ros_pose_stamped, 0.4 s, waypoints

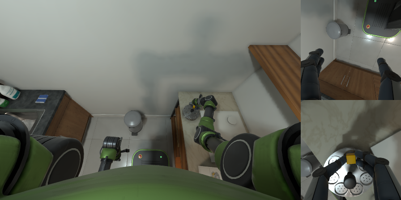R 569 -410 890, 17 -14 -97, -41 -91 6, 17, tips 0 -17 145, 12 17 146, -12 17 146. L 173 231 953, 27 9 -96, -96 -6 -28, 126, tips 0 75 145, 12 -74 147, -12 -74 147. Base. Camera 98 1 1821, 50 1 -87, 3 -100 0
right_pose: {position: {x: 0.5687, y: -0.4102, z: 0.8899}, orientation: {x: 0.972, y: -0.207, z: 0.099, w: 0.052}}
right_gripper: {position: 0.0170}
right_thumb: {thumb_x: 0.0000, thumb_y: -0.0169, thumb_z: 0.1453}
right_index: {index_x: 0.0115, index_y: 0.0174, index_z: 0.1464}
right_middle: {middle_x: -0.0115, middle_y: 0.0171, middle_z: 0.1464}
left_pose: {position: {x: 0.1727, y: 0.2310, z: 0.9527}, orientation: {x: -0.726, y: 0.672, z: -0.071, w: 0.128}}
left_gripper: {position: 0.1261}
left_thumb: {thumb_x: 0.0000, thumb_y: 0.0752, thumb_z: 0.1454}
left_index: {index_x: 0.0115, index_y: -0.0740, index_z: 0.1466}
left_middle: {middle_x: -0.0115, middle_y: -0.0740, middle_z: 0.1466}
base: {forward: 0.0000, left: 0.0000, turn_left: 0.000}

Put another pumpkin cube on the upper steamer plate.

right_pose: {position: {x: 0.5689, y: -0.4104, z: 0.8881}, orientation: {x: 0.972, y: -0.207, z: 0.099, w: 0.052}}
right_gripper: {position: 0.0154}
right_thumb: {thumb_x: 0.0000, thumb_y: -0.0171, thumb_z: 0.1454}
right_index: {index_x: 0.0115, index_y: 0.0179, index_z: 0.1464}
right_middle: {middle_x: -0.0115, middle_y: 0.0176, middle_z: 0.1464}
left_pose: {position: {x: 0.1726, y: 0.2309, z: 0.9528}, orientation: {x: -0.726, y: 0.672, z: -0.071, w: 0.128}}
left_index: {index_x: 0.0115, index_y: -0.0741, index_z: 0.1465}
left_middle: {middle_x: -0.0115, middle_y: -0.0741, middle_z: 0.1465}
base: {forward: 0.0001, left: 0.0000, turn_left: 0.000}
